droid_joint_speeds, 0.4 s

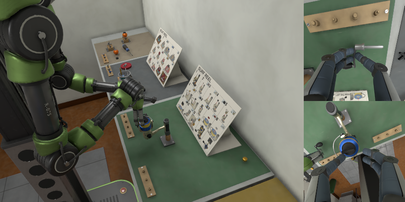R joints -32 -17 120 25 -71 141, 341 -12 997, 0 0 -100, -35 -94 0, 41, tips 0 -30 146, 12 28 146, -12 28 146. L joints -17 -12 89 -40 -81 -78, 372 207 837, 1 -1 -100, 23 97 -1, 1, tips 0 9 145, 12 -9 146, -12 -8 146. Torso joints 810. Base. Camera 217 -796 1725, 18 76 -62, 94 -31 -10

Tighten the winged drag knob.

[0.08, 0.06, -0.05, 0.04, -0.04, -0.07, 0.66, 0.000, 0.000, 0.000, 0.000, 0.000, 0.000, 0.000, 0.000, 0.000, 0.00, 0.00, 0.00, 0.00, 0.00, 0.00, 1.00, 0.000, 0.000, 0.000, 0.000, 0.000, 0.000, 0.000, 0.000, 0.000, 0.000, 0.000, 0.000, 0.000]
